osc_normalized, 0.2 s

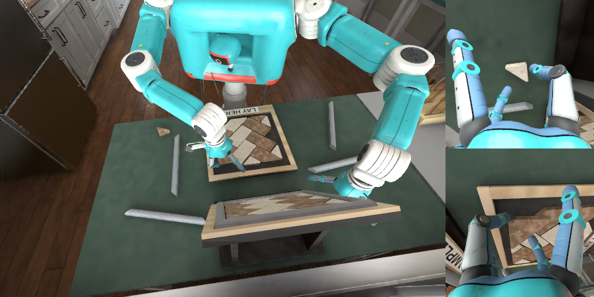R 470 44 60, -16 8 -98, -89 42 18, 46, tips 0 -29 123, 82 0 119, 0 30 123, -85 0 118. L 551 406 55, 0 0 -100, 84 -55 0, 46, tips 0 30 123, 93 0 112, 0 -30 123, -96 0 109. Base. Camera 832 152 629, -57 -16 -81, -21 98 -5

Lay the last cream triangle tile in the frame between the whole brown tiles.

[0.013, 0.006, -0.030, 0.000, 0.002, -0.014, 0.50, 0.000, 0.000, 0.000, 0.000, 0.000, 0.000, 0.000, 0.000, 0.000, 0.000, 0.000, 0.000, 0.004, -0.006, -0.073, 0.000, 0.000, 0.000, 0.26, 0.000, 0.000, 0.000, 0.000, 0.000, 0.000, 0.000, 0.000, 0.000, 0.000, 0.000, 0.000, 0.000, 0.000, 0.000]
